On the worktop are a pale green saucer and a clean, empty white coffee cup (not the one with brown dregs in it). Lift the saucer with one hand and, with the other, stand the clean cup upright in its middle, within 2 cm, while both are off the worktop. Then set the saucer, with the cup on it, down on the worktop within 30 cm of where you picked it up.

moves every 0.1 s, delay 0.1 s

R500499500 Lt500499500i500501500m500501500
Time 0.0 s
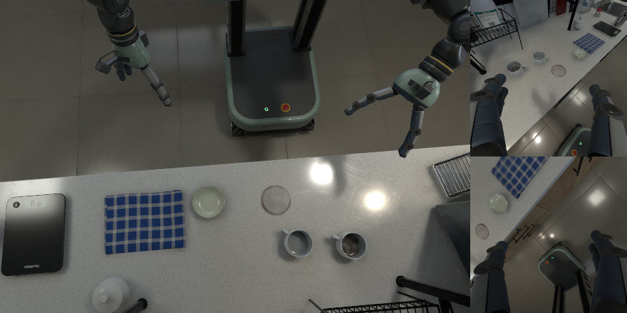C576 R448677338503596473422519560126t500425646i512574647m488574647e461624374 L584670308448561440423497564126t500575645i512426647m488426647e611636369

R503502496499499501500 L497503496500498500500t500497501i500503501m500503501
R508507489497497503500t500501500i500499500m500499500 L492507489501495500500t500493503i500506502m500506502
R515515478494493505500t500503501i500498501m500498501 L484515480501489500500t500496501i500503501m500503501
R522523467490490507500t500509503i500493502m500493502 L475523472502484500500t500488504i500509503m500509503
R528529457488488509500t500504501i500497501m500497501 L468530465502480500500t500499498i500502499m500502499
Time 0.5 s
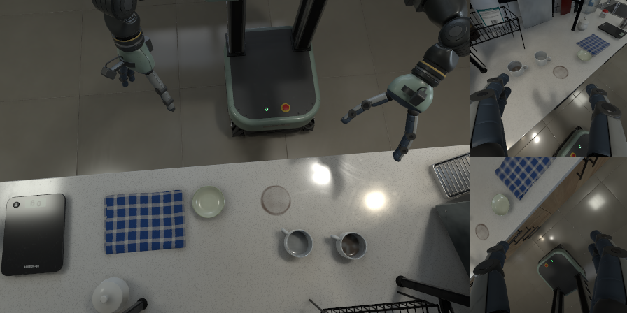C576 R450680334501595469419519556126t500427646i512572647m488572647e463626374 L581673305452561437419497559122t500570647i512430648m488430648e608637368

R531533450486486511500t500512504i500491503m500491503 L463534460502477500500t500501500i500500499m500500499
R533535447485486511500t500499500i500501500m500501500 L461536457503476500500t500495501i500504501m500504501
R534536447485485512500t500509502i500493502m500493502 L460537456503475500500t500500499i500499499m500499499
R536537450484485512500t500496496i500502497m500502497 L459536456502475500500t500495500i500503501m500503501
R537537452484484512500t500497497 L459536455502475500500t500502497i500501498m500501498
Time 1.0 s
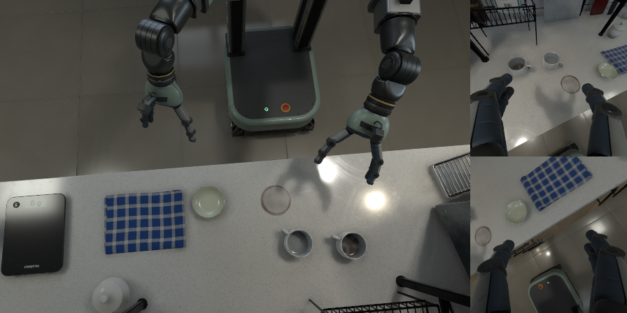C576 R462693315495588452408515537112t500436649i512566649m488566649e474639367 L568687288473564428405495531113t500564648i512435648m488435648e589646358

R537537453484484512500t500496496i500502497m500502497 L459536455502475500500t500499498
R536537452485484512500t500502500i500501500m500501500 L459536455502475500500t500499498i500502498m500502498
R535536452485485511500t500512502i500493502m500493502 L460535456502475500500t500497499i500503499m500503499
R533534453486486511500t500505501i500496501m500496501 L462534458502476500500t500497500i500504500m500504500
R529530459487488509500t500508501i500492501m500492501 L468529463502479500500t500497500i500505500m500505500
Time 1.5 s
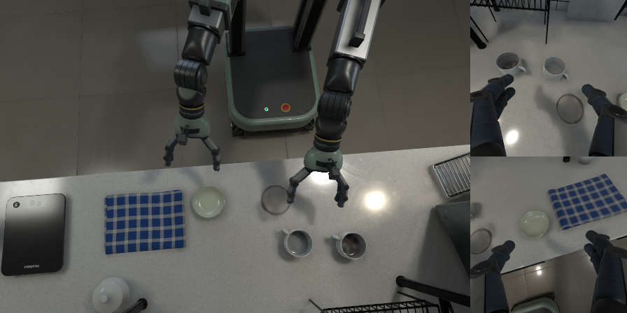C576 R476708296495575434401505514108t500439647i512564648m488564648e486656360 L552702271498567426400495498107t500562646i512438647m488438647e564657342

R523524467490490508500t500498499i500501499m500501499 L475523470501483500500t500497500i500504500m500504500
R515516478493493505500t500508501i500494501m500494501 L483515480501488500500
R509508488t500493498i500503498m500503498 Lt500498501i500503501m500503501
Lt500490501i500510501m500510501
Lt500498500i500504500m500504500
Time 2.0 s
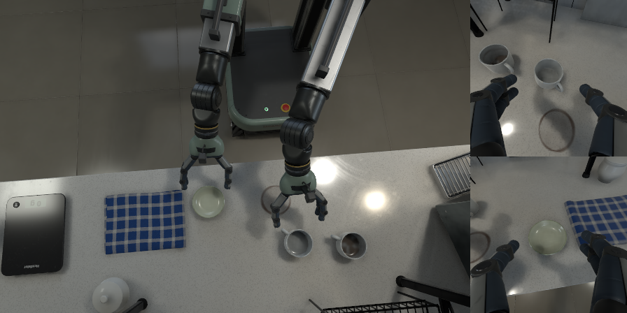C576 R484715285496567426400498503102t500441647i512560648m488560648e491668354 L544709261512568428402495479098t500559646i512443647m488443647e547664328

Lt500491500i500508500m500508500
Lt500505499i500495499m500495499
Ri500501500m500501500
hold
hold
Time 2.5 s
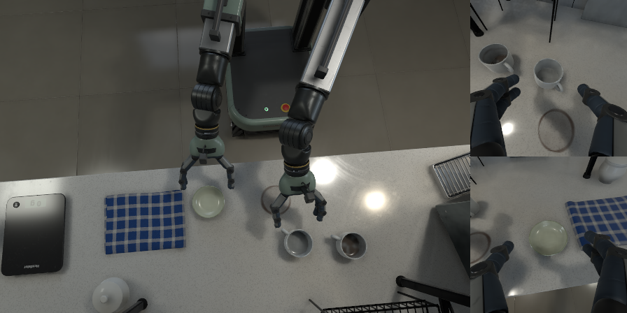C576 R484715284496567426400498503112t500435645i512564646m488564646e491668353 L544710261512568428402495479095t500557646i512445647m488445647e546664328

L501499500
R501498500
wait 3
R500500499t500501500i500499500m500499500 L501500499t500499500
R500506495 L502506494
R500514489t500502501i500498501m500498501 L503513488t500498500i500502500m500502500
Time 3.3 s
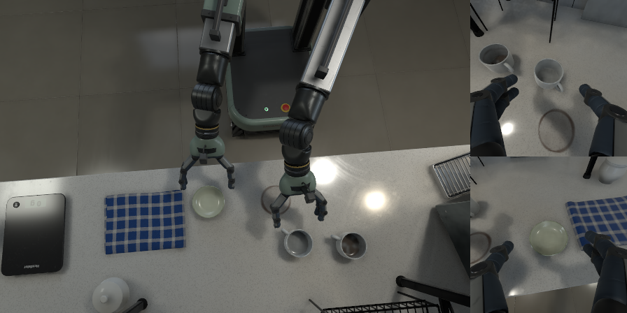C576 R484715284496567426400498503112t500435645i512564646m488564646e491668353 L544710261512568428402495479097t500558646i512444646m488444646e546664328

R500523481t500505501i500496501m500496501 L505522481
R500528475t500501500i500499500m500499500 L506528476t500499500i500501500m500501500
R500528475499500500500t500503500i500497500m500497500 L507528476t500496501i500504501m500504501
R500525478t500500499i500499500m500499500 L506525478t500498500i500502500m500502500
R500520482t500502500i500498500m500498500 L505521482499500501500t500497500i500503500m500503500
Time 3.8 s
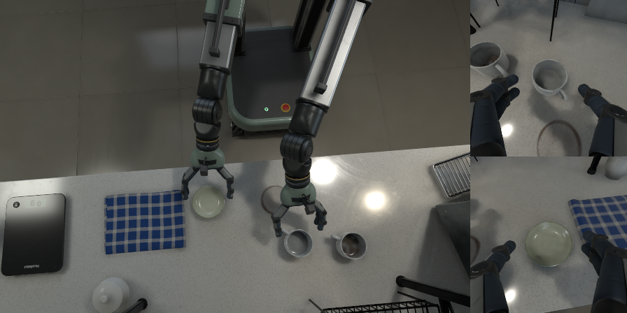C576 R484723277497567426400498503106t500438646i512561647m488561647e491675346 L546718254512568428402495479093t500556646i512446646m488446646e547671321

R500517486t500498500i500501500m500501500 L503516486t500500499i500500499m500500499
R500511490t500499500i500501500m500501500 L502511491i500499500m500499500
Ri500501500m500501500 L502506495500500500500t500501500i500499500m500499500
hold
Rt500505500i500496500m500496500 Lt500495500i500506500m500506500
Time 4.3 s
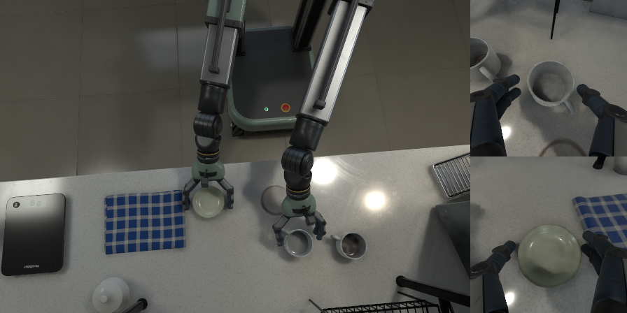C576 R484730272497566425400498503106t500438645i512561647m488561647e490681341 L547724248512568428402494479090t500554645i512447646m488447646e548677316

Lt500494500
Rt500505500i500496500m500496500 Li500506500m500506500
Ri500495500m500495500 Li500506500m500506500
Li500506500m500506500
Rt500502500i500495500m500495500 Lt500498500i500506500m500506500
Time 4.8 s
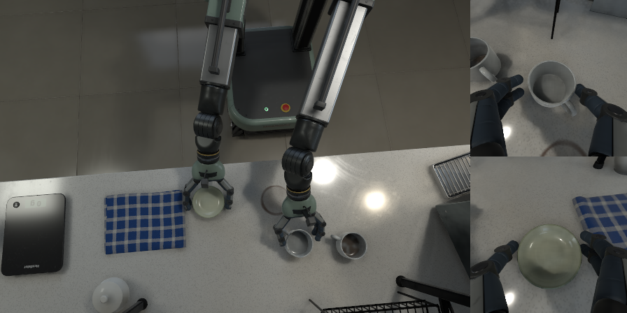C576 R484730272497566425400498503096t500443645i512556647m488556647e490681340 L548724248512568428402495479079t500549645i512453646m488453646e548677316

Rt500502500i500495500m500495500 Lt500497500i500505500m500505500
Rt500503500i500495500m500495500 Lt500496500i500505500m500505500
Rt500503500i500495500m500495500 Lt500496500i500505500m500505500
Rt500504500i500495500m500495500 Lt500501500i500505500m500505500
Rt500504500i500495500m500495500 Li500500501m500505500
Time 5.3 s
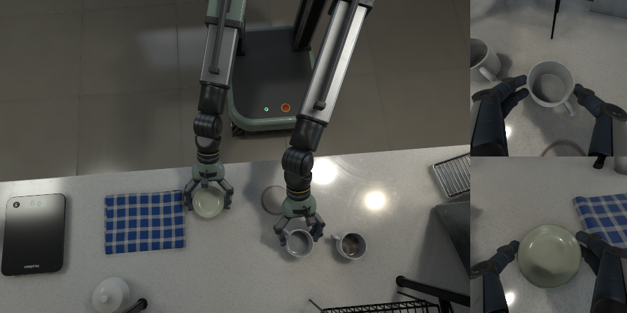C576 R484730272497566425400498503087t500446645i512550647m488549647e490681340 L548724248512568428402495479069t500546645i512460646m488461646e548677316

Rt500499500i500501500m500495500 Lm500505500
Ri500501500m500495500 Li500499500m500505500
Rt500502500i500499500m500499500 Lt500499500i500500499m500500501
Rt500508500i500495500m500498500 Lt500495500i500503499m500502500
Rt500512500i500493500m500496500 Lt500491500i500506499m500504499
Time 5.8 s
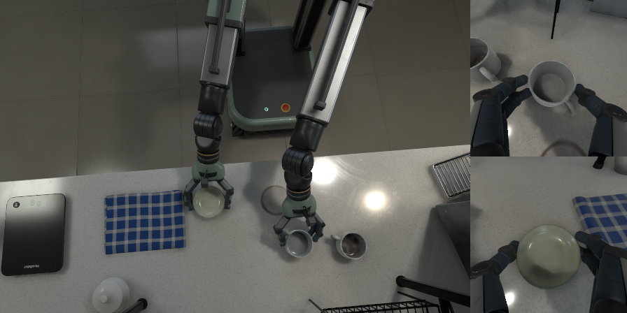C576 R484730272497566425400498503084t500446645i512549647m488545647e490681340 L548724248512568428402495479068t500548645i512460646m488465647e548677316

Ri500492500m500494500 Lt500489500i500507500m500507499
Rt500510500i500491500m500492500
Ri500490500m500491500 Lt500490500i500508500m500508499
Ri500491500 Lt500490499i500508499
hold
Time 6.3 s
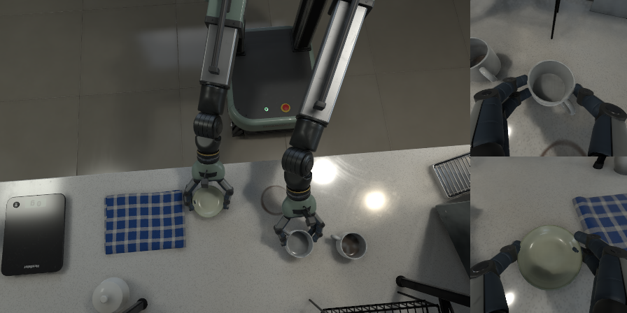C576 R484730272497566425400498503079t500450645i512547647m488544647e490681340 L548724248512568428402495479064t500545646i512462647m488466647e548677316

hold
R500495501500499501500 L500494500500501500500
R500489501500497501500 L500489501500503500500
R503480501500495500500 L500478502500505500500
R506473501500493500500 L499470505500507500500
R511473501500489500500 L498465511500511500500
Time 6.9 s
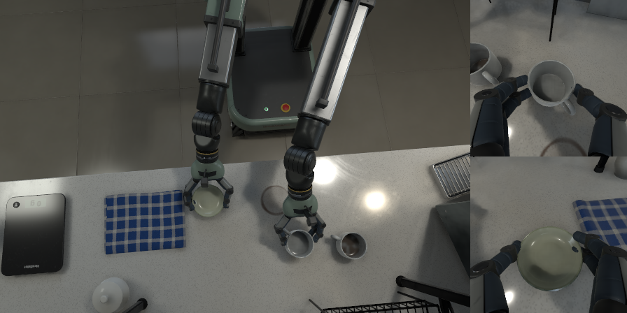C576 R484727272499566425400498500078t500450645i512546647m488544647e490679341 L547721248510568427402495482064t500545645i512462647m488466647e549675316

R513478502500485500500 L496466517500514500500t500490499i500509499m500507499
R513485502500481500500 L496474517500519500500
R510490502500478500500 L497483514500522500500
R509493501500476500500 L499489511499524501500
R510494501500475500500 L500492510499525501500
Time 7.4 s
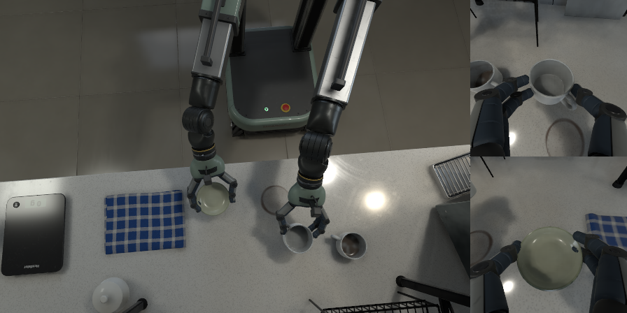C576 R489720273515567427402498478078t500450645i512546647m488544647e486673341 L546711254494569427400495504060t500543645i512463647m488469646e555665321

R513494501499475500500 L498491512499525500500
R515493502499475500500 L497490515500525500500
R517493502499475500500 L495489518500525500500
R517493502500475500500 L496489519500525500500
R517493501500475500500 L495488519499526500500
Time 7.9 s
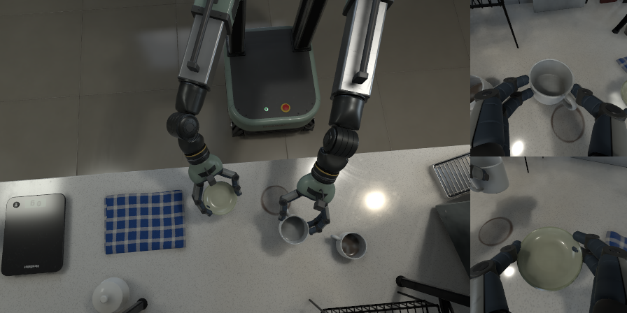C576 R495718273538566436415497447078t500450645i512546647m488544647e479672336 L544708259470568433407494536060t500543645i512463647m488469646e566663324

R518493501500475500500 L495488519499526500500
R518493501500475500500 L495488519500526500500
R518493502500475499500 L495489520500526501500
R518493502500475499500 L495489519500525501500
R518494501500475500500 L494488519500525501500
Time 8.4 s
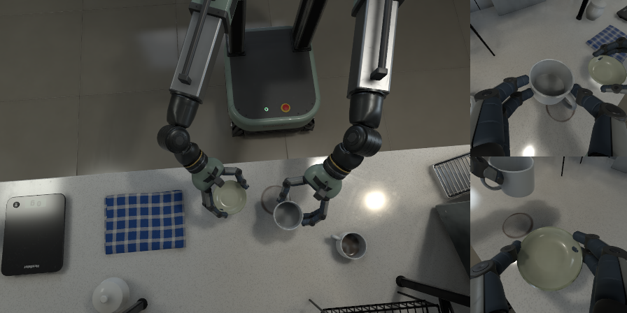C576 R502716274557566452438497422078t500450645i512546647m488544647e475670328 L541704267449568447425495565060t500543645i512463647m488469646e575659324

R518493501500475500500 L494488519500525500500i500510498
R518493501500475500500 L494488519500526500500
R518493501500476500500 L495489519500525500500
R518494501500477500500 L495489518500525501500
R516495501500479500500 L495490516500522500500
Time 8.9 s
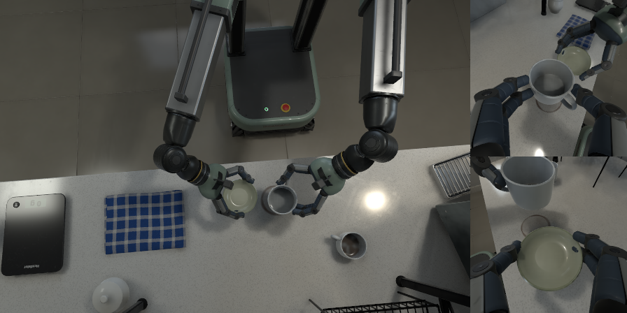C576 R509714275570566473467497406078t500450645i512546647m488544647e473669316 L538700275435568467451495587060t500543645i512463646m488469646e581656320

R514495501500481500500 L496491514500520500500
R511495500500485500500 L496492512500516500500
R509496500500488500500 L498494509500512500500
L499496506
R503498501
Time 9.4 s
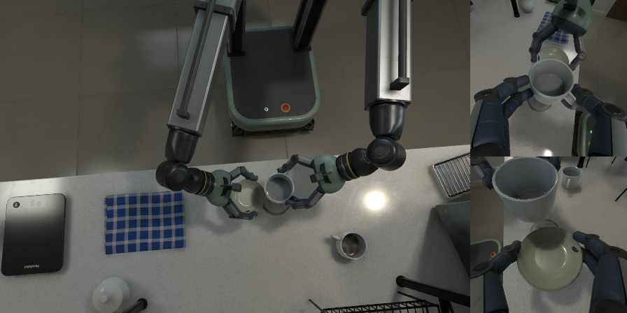C576 R514713275574566490489497401078t500450645i512546647m488544647e475668306 L537697280429568483473495596060t500543645i512463646m488469646e582654315

hold
L500498501500501501500
hold
hold
L500499501500500500500
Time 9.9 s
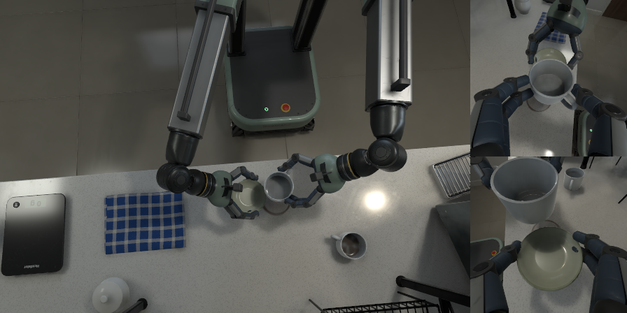C576 R515713276574566491491497400078t500450645i512546647m488544647e475668305 L536697280428568485475495597060t500543645i512463646m488469646e583654315

hold
R500499500500500499500 L497499500
L492499498500500502500
R500499500500500498500 L484500496500500503500
R500498501500500496500 L477501494500500505500
R500498501500500495500 L470502493499500507500
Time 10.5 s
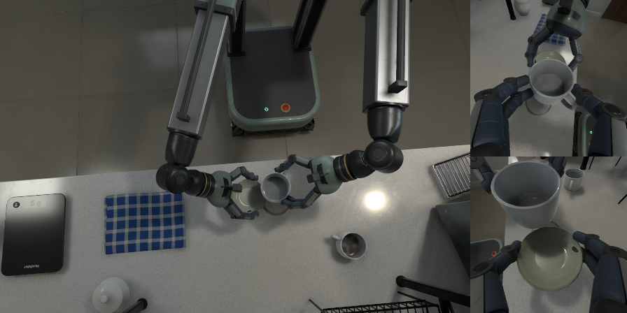C576 R515713275575565491491498400078t500450645i512546647m488544647e475668305 L533697280427567485475494597060t500543645i512463646m488469646e581654314

R500498501500500493500 L467503492499500508500
R500499500500500493500 L469506492499500507500
R500499500500500493500 L474510494
R500499500500500494500 L481514496
R500499501500500495500 L487515497
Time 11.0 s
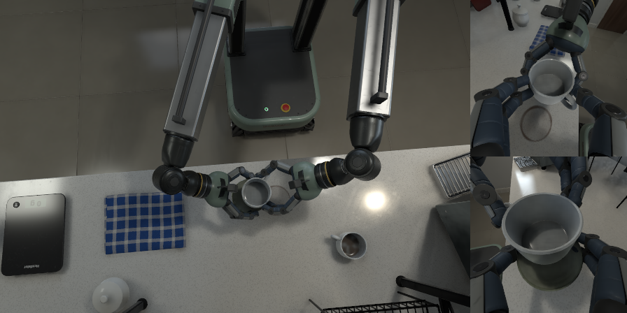C576 R515712275581558491490499400078t500450645i512546647m488544647e472671304 L522700276422560485475493597060t500543645i512463646m488469646e574659311

L492514498
L494513499t500493500i500507499m500504500
L497508500t500498500i500502500m500501500
Lt500501500i500499500m500499500
Rt500510501i500496500 Lt500503500i500497500m500497500
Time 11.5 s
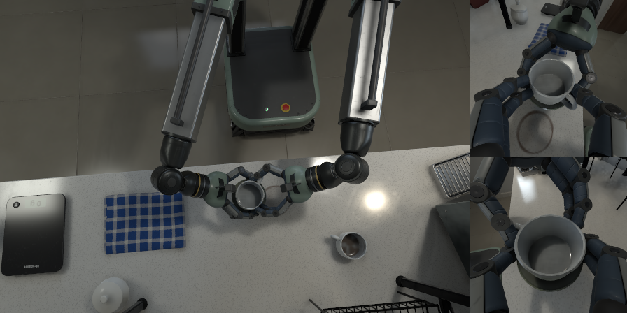C576 R515713276583556491490499400078t500450645i512545647m488544647e471673304 L518705275422560484475493597061t500544645i512463646m488469647e571665310

Lt500505500i500495500m500495500
Lt500510500i500489500m500483500
Lt500505500i500491500m500485500
Lt500501500i500494500m500489500
Lt500498500
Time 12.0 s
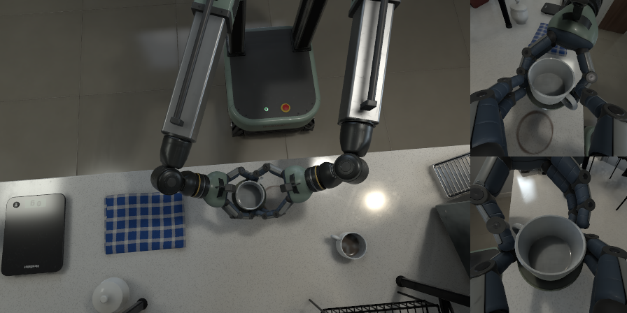C576 R515713276583556491490499400078t500450646i512545647m488545647e471673304 L518705276422560484475493597081t500551645i512453646m488454647e571665310

Lt500498500
Lt500498500
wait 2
L503497501t500501500i500498500m500498500
L507494502t500504500i500496500m500496500
R496499500500501500500 L512490502
R490501500500503500500 L515487503t500505500i500496500m500495500
R479504499500507500500 L517485504m500497500
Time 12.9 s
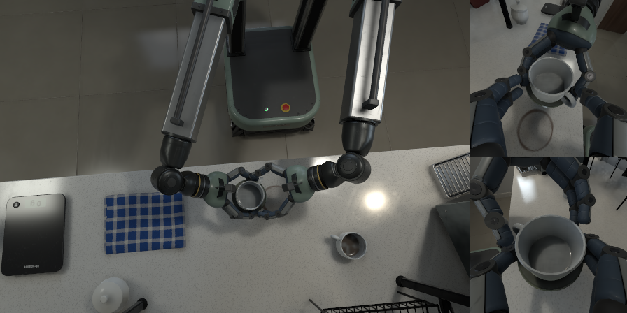C576 R514713276583556491490499400078t500450646i512545647m488545647e471673304 L520704276422560484475493597085t500552645i512449647m488450647e572664310

R469507498500511500500 L517484504t500503500i500497500m500497500
R459510498500515500500 L518482504
R452511497500517500500 L519480504i500498500m500498500
R449512497500519500500 L521477505t500501500
R451513497500519501500 L523475505t500501500
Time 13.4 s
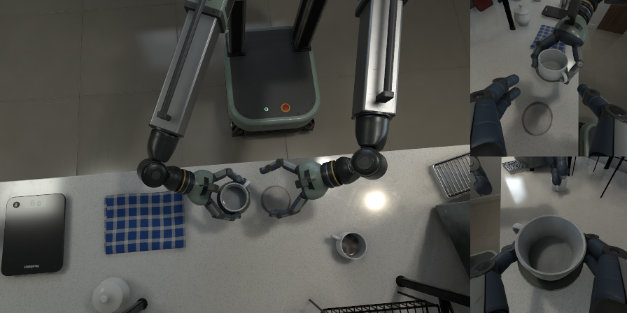C576 R503716274581555480476499403078t500450646i512545647m488545647e462676310 L527698277422560484475493597093t500555645i512446647m488446647e578659312

R458517498500516501500 L523474505i500499500
R467520498500511501500 L522475505t500501500m500499500
R479523499 L520477504i500499500
R489523500 L518481503
R496520500 L514484502
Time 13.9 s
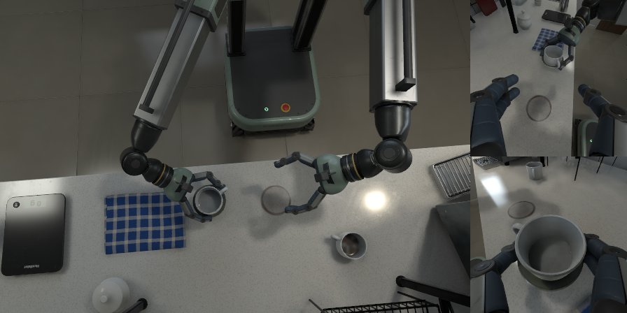C576 R487723273575556465458499409078t500450646i512545647m488545647e451682316 L535689279422560484475493597095t500556645i512445647m488445647e585651314

R499517500t500507500i500496500m500493500 L510487502
Rt500502500i500499500m500498500 L507492502
R501505501t500499500i500501500m500501500
Rt500497500i500503500m500503500 L502498501
Rt500495500i500505500m500505500
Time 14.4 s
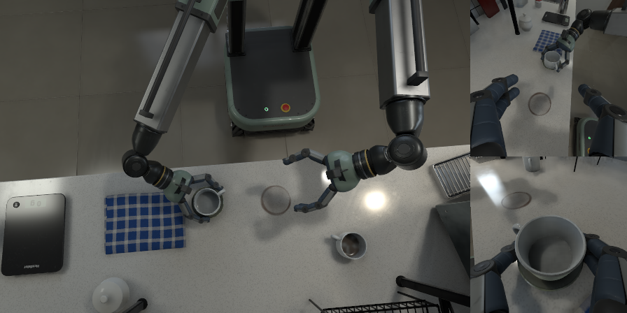C576 R485730272575556464457499410080t500449646i512546647m488546647e450688316 L539685280422560484475493597095t500557645i512445647m488445647e588647314

Rt500488500i500514500m500514500
Rt500491500i500512500m500515499
Rt500495500i500508500m500509500
R500499500m500502500
Rt500501500
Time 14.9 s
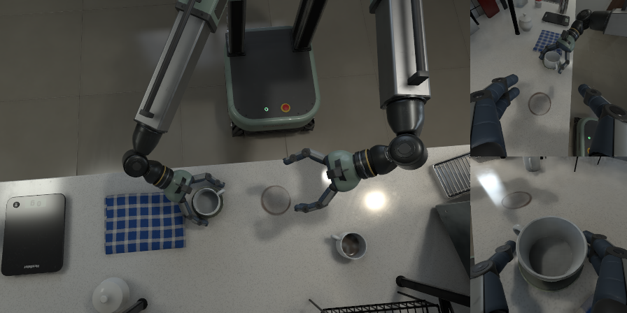C576 R486730273575556464457499410103t500439646i512559647m488561647e450688316 L539685280422560484475493597095t500557645i512445647m488445647e588647314

Rm500498500
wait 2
R494494504t500498500i500501500m500501500
R487488507t500497500i500503500m500503500
R478481511
R474475513t500497500i500503500m500503500
R468469516
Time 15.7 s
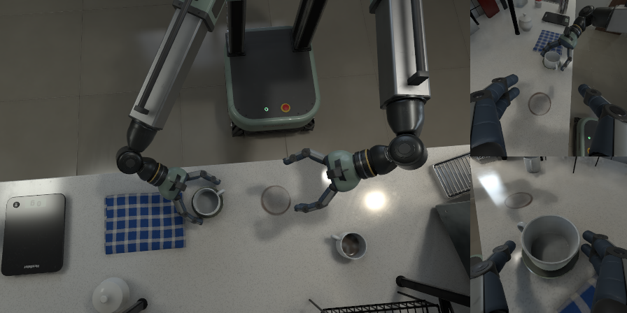C576 R481726274575556464457499410107t500437646i512561647m488561647e447686317 L539685280422560484475493597095t500557645i512445647m488445647e588647314

R464463518i500502500m500502500
R462460519
R463460519
R468466516
R476473513
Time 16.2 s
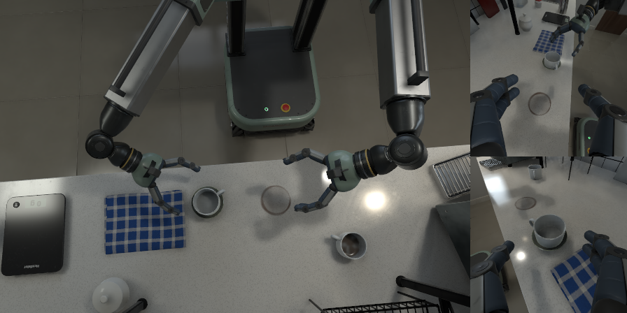C576 R467713281575556464457499410111t500435646i512564647m488563647e436674323 L539685280422560484475493597095t500557645i512445647m488445647e588647314

R485483508
hold
hold
hold
hold
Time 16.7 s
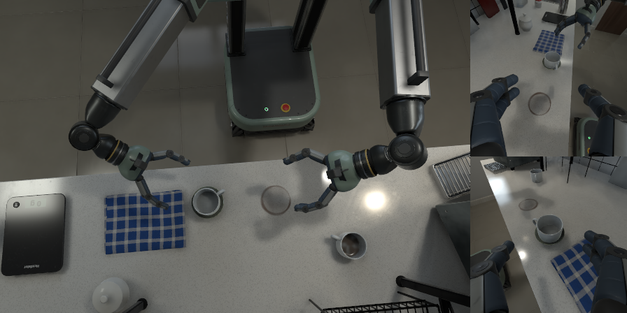C576 R462707284575556464457499410111t500435646i512564647m488563647e431669326 L539685280422560484475493597095t500557645i512445647m488445647e588647314

hold
hold
hold
hold
hold
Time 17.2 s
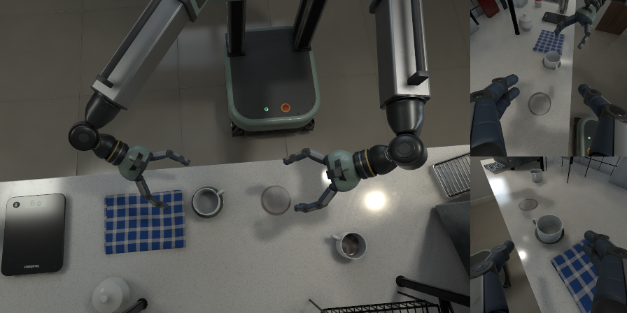C576 R462707284575556464457499410111t500435646i512564647m488563647e431669326 L539685280422560484475493597095t500557645i512445647m488445647e588647314

hold
hold
hold
hold
hold
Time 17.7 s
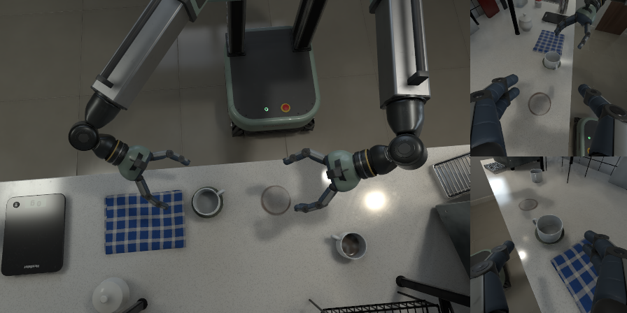C576 R462707284575556464457499410111t500435646i512564647m488563647e431669326 L539685280422560484475493597095t500557645i512445647m488445647e588647314

done
